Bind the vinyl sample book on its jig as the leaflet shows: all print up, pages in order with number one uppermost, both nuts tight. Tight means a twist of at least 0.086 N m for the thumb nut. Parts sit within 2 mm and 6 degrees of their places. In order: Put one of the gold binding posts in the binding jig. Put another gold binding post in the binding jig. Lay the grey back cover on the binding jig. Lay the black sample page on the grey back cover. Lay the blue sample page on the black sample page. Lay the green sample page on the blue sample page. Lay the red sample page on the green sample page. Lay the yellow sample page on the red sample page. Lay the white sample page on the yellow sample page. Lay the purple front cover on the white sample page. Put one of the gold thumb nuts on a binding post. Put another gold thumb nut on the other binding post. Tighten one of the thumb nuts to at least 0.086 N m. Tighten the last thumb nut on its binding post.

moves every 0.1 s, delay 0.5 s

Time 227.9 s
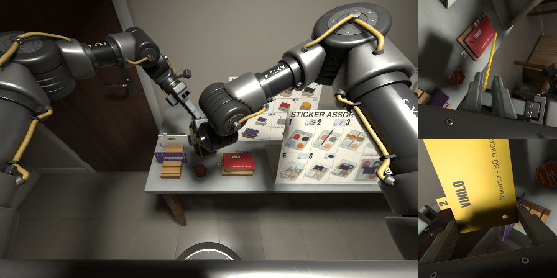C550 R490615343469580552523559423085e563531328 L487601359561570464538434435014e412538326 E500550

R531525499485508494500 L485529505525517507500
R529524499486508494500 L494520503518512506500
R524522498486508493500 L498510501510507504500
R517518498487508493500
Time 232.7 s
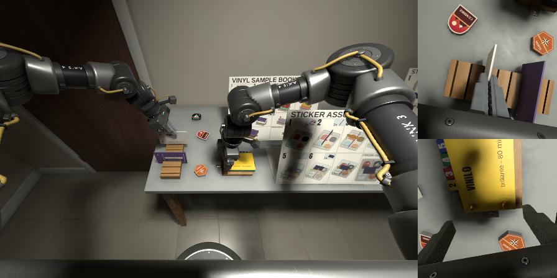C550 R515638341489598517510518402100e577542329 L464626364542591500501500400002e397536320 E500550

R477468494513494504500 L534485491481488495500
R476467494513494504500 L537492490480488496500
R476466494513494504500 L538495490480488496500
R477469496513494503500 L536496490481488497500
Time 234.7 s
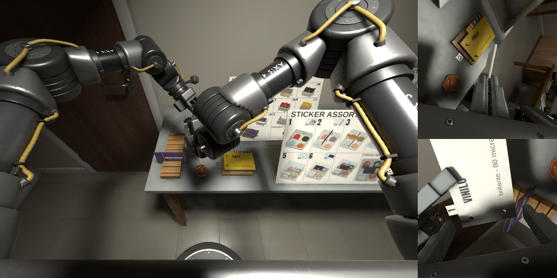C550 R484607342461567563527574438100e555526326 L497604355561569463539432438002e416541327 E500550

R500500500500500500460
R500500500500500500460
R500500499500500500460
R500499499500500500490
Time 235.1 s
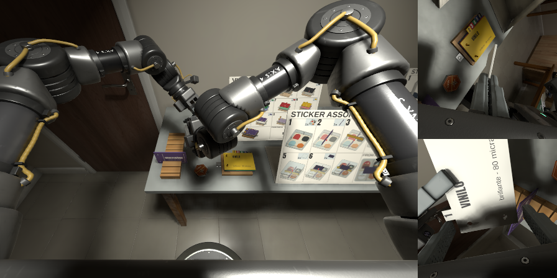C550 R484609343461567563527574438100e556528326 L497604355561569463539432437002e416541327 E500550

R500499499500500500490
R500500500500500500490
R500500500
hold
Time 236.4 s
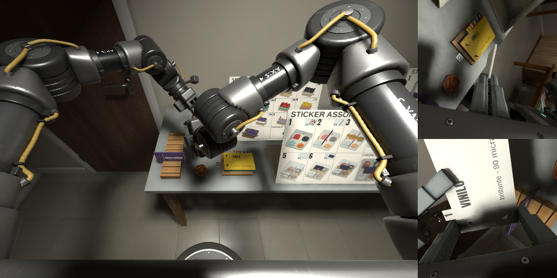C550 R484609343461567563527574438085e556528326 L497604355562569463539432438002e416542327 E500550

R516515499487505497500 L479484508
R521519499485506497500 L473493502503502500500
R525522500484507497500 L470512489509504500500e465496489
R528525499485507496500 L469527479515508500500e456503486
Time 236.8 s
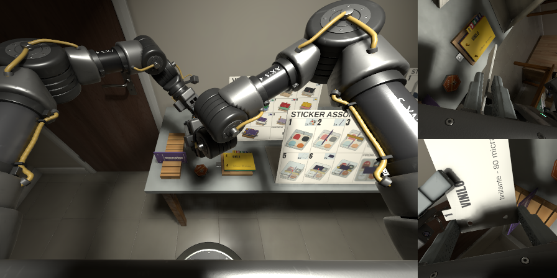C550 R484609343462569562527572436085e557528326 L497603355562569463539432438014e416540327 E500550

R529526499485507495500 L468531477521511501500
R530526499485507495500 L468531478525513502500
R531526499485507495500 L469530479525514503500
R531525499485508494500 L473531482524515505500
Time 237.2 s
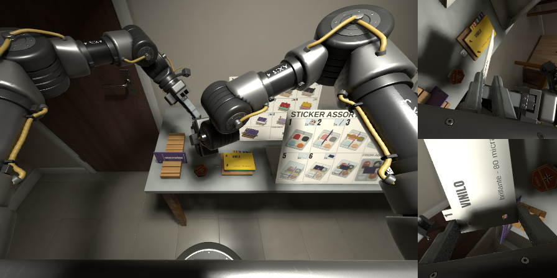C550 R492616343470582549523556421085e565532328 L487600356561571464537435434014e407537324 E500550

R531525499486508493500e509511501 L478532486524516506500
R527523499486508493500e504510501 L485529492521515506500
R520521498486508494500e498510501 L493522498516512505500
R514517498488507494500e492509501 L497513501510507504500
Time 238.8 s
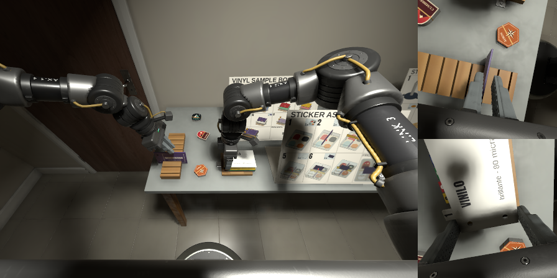C550 R519644341499600500501500400085e573546330 L464629342542591501501500400014e385540314 E500550

R501503500 L500505500
R500503500 L500505500
R500503500 L500505500
R500503500 L500505500
R500504500 L500505500
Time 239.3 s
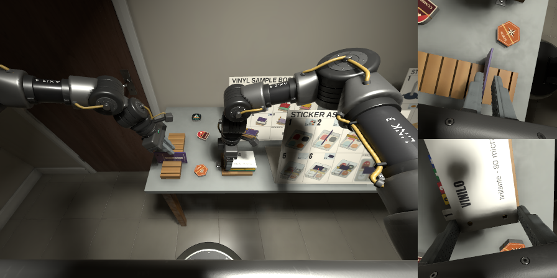C550 R520644341499600500501500400085e573547330 L464631342542591501501500400014e385542314 E500550

R500504500501500500515 L500505500
L500505500
L500505500
hold
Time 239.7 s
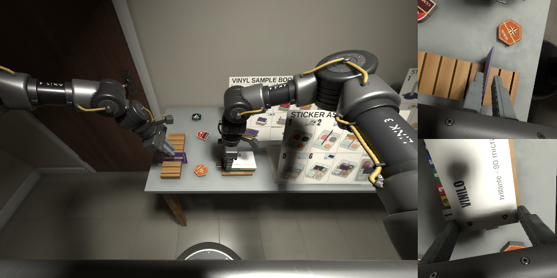C550 R520646341499600500501500400085e573548330 L464633342542591501501500400014e385543315 E500550

hold
L500500499500500500486
hold
hold
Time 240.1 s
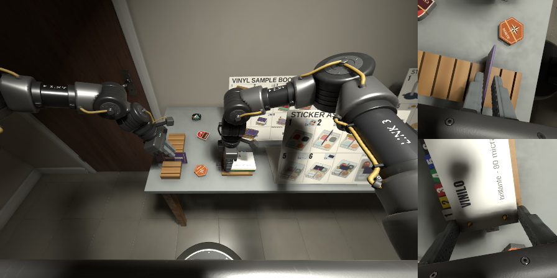C550 R520647341499600501501501400096e573549330 L464636342542591501501500400014e386545315 E500550

hold
hold
hold
R499495500502498501500 L500496500
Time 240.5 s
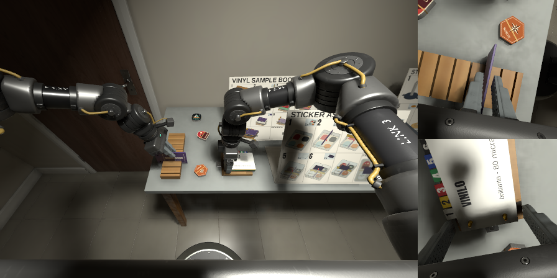C550 R520647341499600501501501400100e573549330 L464636342542591501501500400003e386545315 E500550

R498489500505496503500 L500490500
R496483495509494505500 L500482499
R493478488511494506500 L501475499
R489473481512493506500 L501468499e498477495
R485470478512493505500 L501464500499500500500e501473495
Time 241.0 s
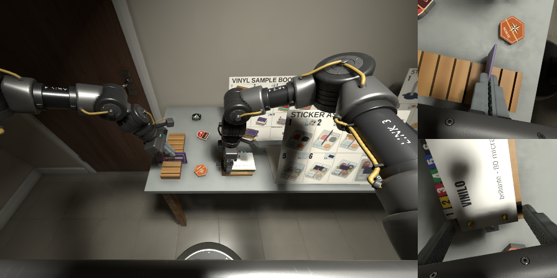C550 R520647341499600502502502400100e573548330 L464636342542591501501500400002e386545315 E500550

R482469479512493505500 L504462502496497499500
R480468483512493505500 L510464504491494497500
R476466489512493505500 L520470508486491496500
R474465496512494504500 L530478511483488495500
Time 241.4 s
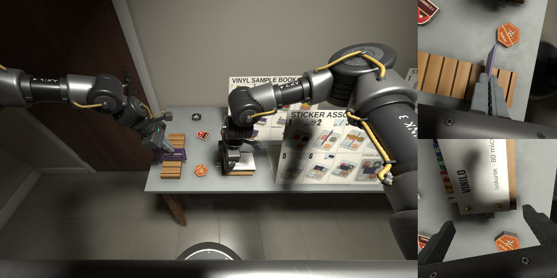C550 R516637337490598517510518402100e578542329 L464626342542591501501500400002e384538313 E500550

R473466502512494504500e475471493 L534488513482487495500
R473467506513494504500 L536493515481488495500
R471467509513494503500 L536495515481488496500
R471470511513494503500 L535496514481488497500
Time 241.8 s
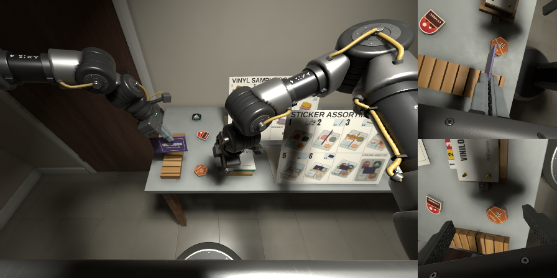C550 R509625330481593532517535408100e574535328 L468612343545589495508491401002e386531313 E500550

R474481514514494504500 L531497512480489498500
R479495517513494503500 L526497510480490499500
R486503515511496502500 L519498507484491499500
R493505511509497502500 L512498504488494500500
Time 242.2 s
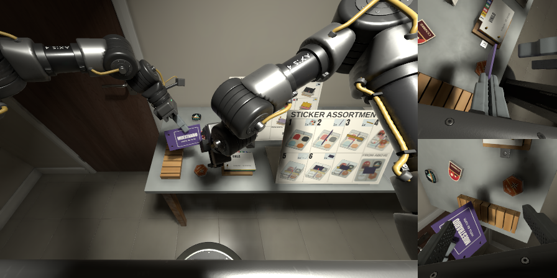C550 R496608332471583548523555420100e561520324 L484606350554581478526459412002e401535321 E500550

R497503504 L505499501494497500500
R499501500 L501499500
hold
L500500500500500500500
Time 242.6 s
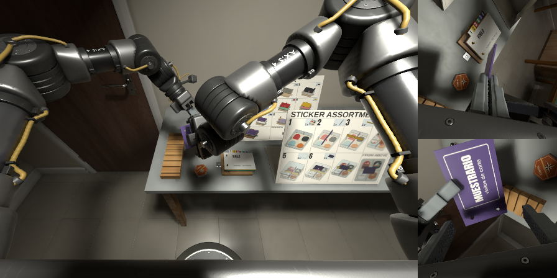C550 R486604338463571560527570434100e555522324 L496605354560572465537436433002e414541326 E500550

L500500500
hold
hold
R499504504
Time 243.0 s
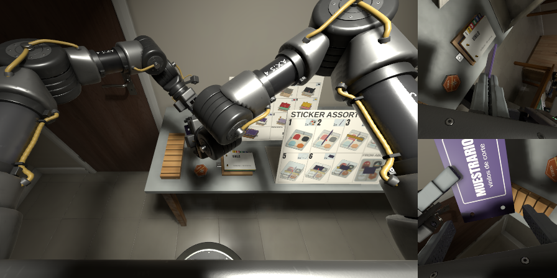C550 R485605339462568562527573437100e555524325 L497604355561569463539432437002e416542327 E500550

R497509508
R496511509
R496510508
R498505505
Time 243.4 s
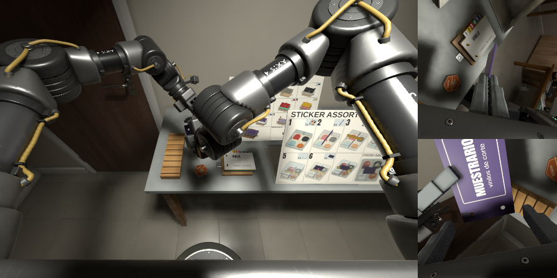C550 R485605339462568562527573437100e555524325 L497604355561569463539432438002e416542327 E500550

hold
hold
R500500499500501500460
R500500500500501500460
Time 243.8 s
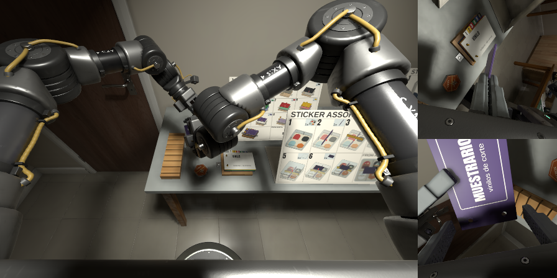C550 R484609343462568562527573437100e556529326 L497604355561569463539432438002e416542327 E500550

R500500500500500500460
R500500500500500500460
R500500500500500500490
R500500500500500500490
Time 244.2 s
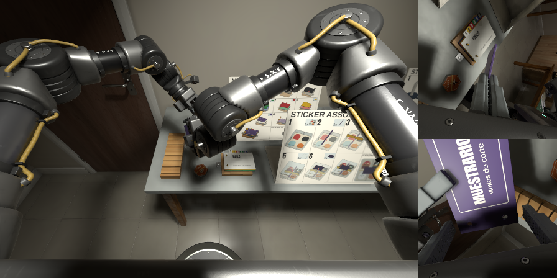C550 R484609343462568562527573437100e556529327 L497604355561569463539432437002e416542327 E500550

R500500500500500500490
hold
hold
hold
hold
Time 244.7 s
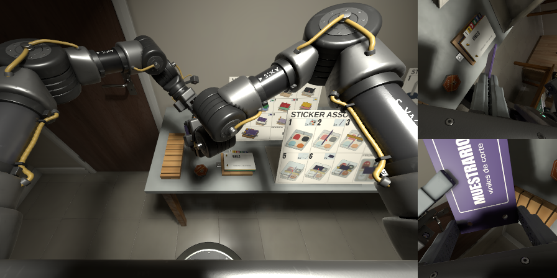C550 R484609343462568563526573437085e555529327 L497604355561569463539432438002e416542327 E500550

L500500500500500500512
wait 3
R501501499498500500500 L498497501
R504504499495501499500 L494493503
R510509499491504498500 L487486505
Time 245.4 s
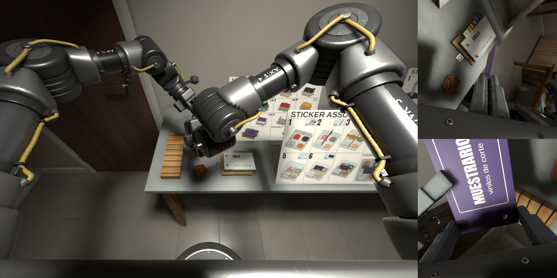C550 R484609343462568563526573437085e556529327 L497604355561569463539432437014e416542327 E500550

R516514499487505497500 L479478506
R521518499485506497500 L472477497501500502500e479476490
R525522499484507496500 L468481480502499507500e465476485
R529525498484507496500 L466484468505498512500e460477481
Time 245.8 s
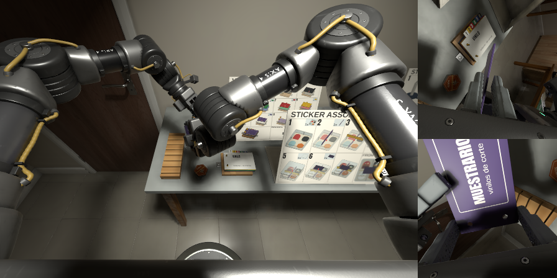C550 R484610343463571560527570434085e557530327 L496603356561569463539432437014e416541327 E500550

R530525498485507496500 L465486465507497516500e466473479
R531526498486507495500 L465487466508496518500e473470478
R531526499486507495500 L465487466508496519500e478469477
R531526499486508494500 L463487466508496520500
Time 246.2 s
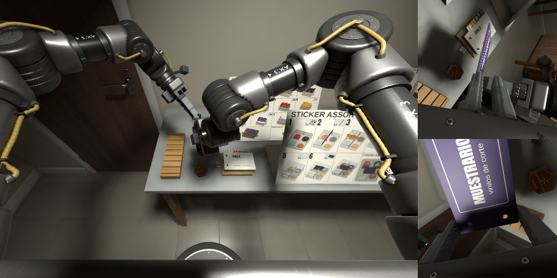C550 R493618343472584546523553418085e565533328 L484594353558573464542435437014e406532322 E500550

R530524499486508494500 L463486466509496520500
R527523499486508494500e505508500 L464486468509496519500
R520520498486508493500e497508501 L467487471509495519500e499464477
R513517498488507493500 L472489476509496517500e507459476
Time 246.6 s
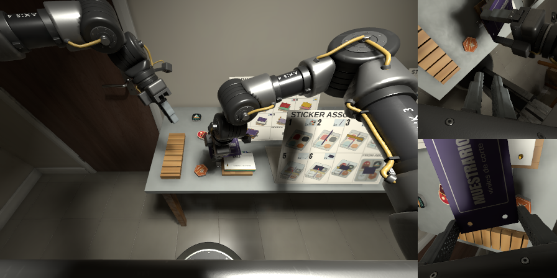C550 R506630343482594529516532407085e574540329 L469588338540589477560456433014e393520313 E500550

R506512498491505495500 L481492484507497514500e512464481
R503508499494504496500 L489496491504498509500e512476488
L496498497502499504500
R500501500
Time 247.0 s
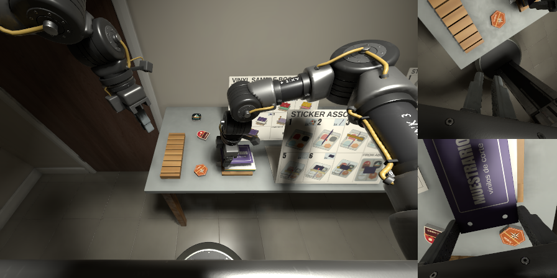C550 R518639342494599509506510401085e576544329 L454582325514599492574485434014e388506302 E500550

L499500500
hold
R500501499
R501503499
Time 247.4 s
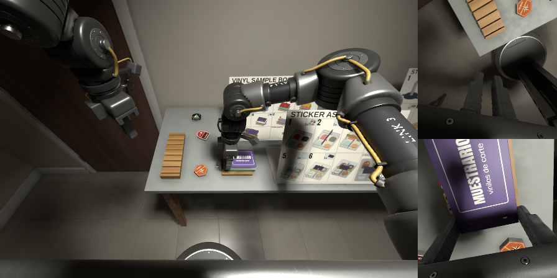C550 R519643342500600500500500400085e572547330 L448581320500600500577500436014e392496297 E500550

R501504500
R500504500
R500504500
R500504500
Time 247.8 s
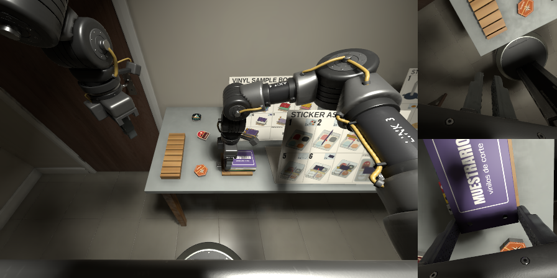C550 R520644341500600500500500400085e573547330 L448581320500600500577500436014e392495296 E500550

R500503500500500500515
hold
hold
hold
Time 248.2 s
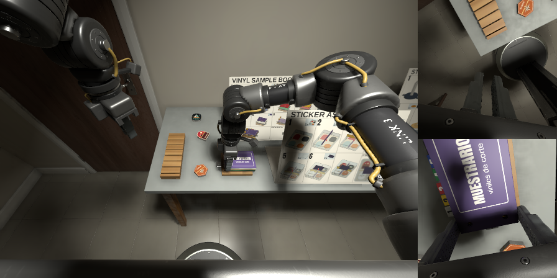C550 R520646341500600500500500400085e573549330 L448581320500600500577500436014e392495296 E500550

hold
hold
R500494500
R500485499500499500500
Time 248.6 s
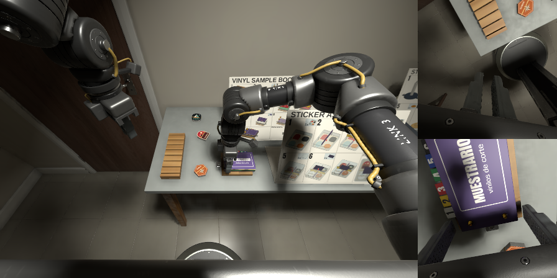C550 R520646341500600500500500400100e573549330 L448581320500600500577500436014e392495296 E500550

R502474498500496500500
R506464497500492500500
R513459493500488500500
R520459488500486500500
R524458486500484500500e527464488
R526460485500484500500e525456483
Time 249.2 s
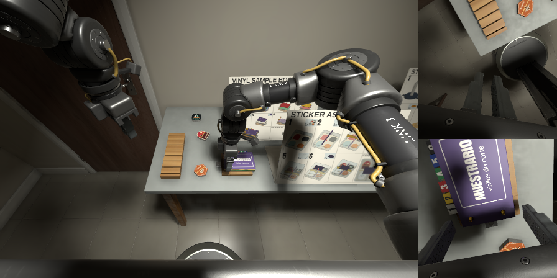C550 R520640341500600500503500400100e574545329 L448581320500600500577500436014e392495296 E500550

R526461484499484500500e525457480
R526460483499484500500
R526460484499484500500
R527460484499484499500
